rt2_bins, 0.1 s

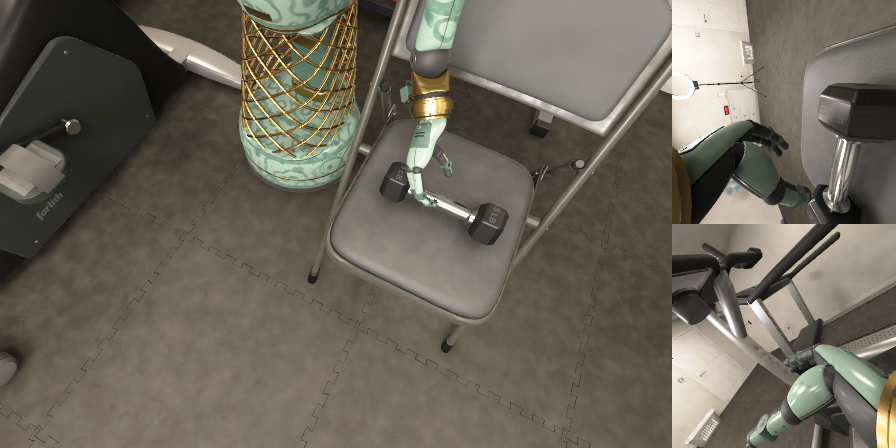R 479 -268 818, 99 16 -5, 15 -98 -11, 81, tips 13 -10 103, 18 89 104, 3 90 105. L 299 461 547, 6 68 -73, -99 15 6, 53, tips 13 -6 105, 18 -72 105, 3 -72 105. Camera 665 430 1074, -38 -16 -91, -45 89 4

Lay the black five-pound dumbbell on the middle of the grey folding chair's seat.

0 128 128 128 128 128 128 0 128 128 128 128 128 128 128 128 128 131 124 133 128 128 128 86 128 128 128 128 128 128 128 128 128
